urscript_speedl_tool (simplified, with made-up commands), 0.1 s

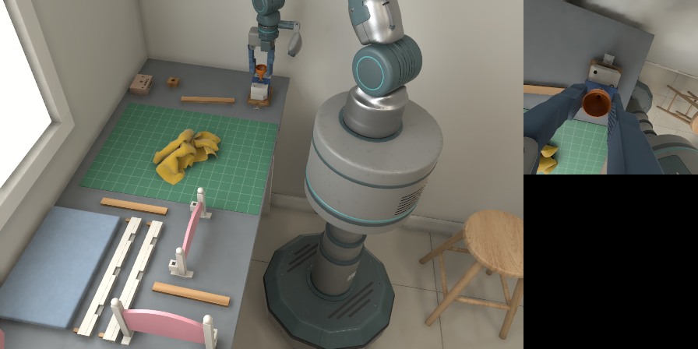R 57 848 1262, 4 100 -2, 98 -4 -17, 38. Base. Camera 958, 3 73 68, 100 -5 0

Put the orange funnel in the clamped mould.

speedl(in_tool([-0.002, 0.001, 0.016, 0.00, 0.00, 0.00]), a=5)
rq_move(154)
set_base([0.000, 0.000, 0.00])
